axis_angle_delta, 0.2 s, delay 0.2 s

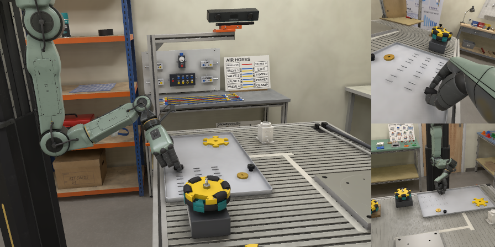R 492 34 29, 40 10 -91, 25 -97 1, 7, tips 19 36 148, 21 72 150, 8 53 84, -14 49 74. Base. Camera 687 -980 517, -15 94 -30, 99 14 -4

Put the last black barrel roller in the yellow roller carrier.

position: 0.6 -1.8 6.0; rotation: 0.81 -0.01 -0.59 3.2; gripper: 0.0; thumb: 0.1 1.0 -0.2; index: 0.1 -0.9 -0.3; middle: 0.0 0.0 -0.6; ring: 0.0 0.1 -0.5
base: 0.0 0.0 0.0
